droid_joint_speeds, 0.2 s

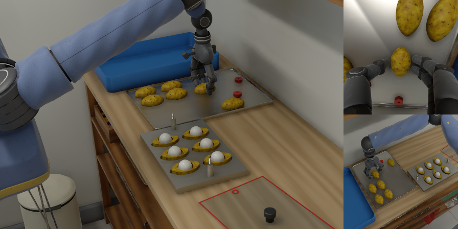R joints 114 7 -121 83 -64 26 82, 848 63 27, 1 0 -100, 11 99 0, 55, tips 0 -40 177, 15 38 178, -15 38 178. Torso joints 535. Base. Camera -161 -1623 958, 40 79 -47, 87 -48 -6

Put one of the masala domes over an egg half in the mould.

[0.00, 0.00, 0.00, 0.00, 0.00, 0.00, 0.00, 0.67, 0.000, 0.025, 0.000, 0.000, -0.020, 0.000, 0.000, -0.027, 0.000, 0.000, 0.000, 0.000, 0.00]
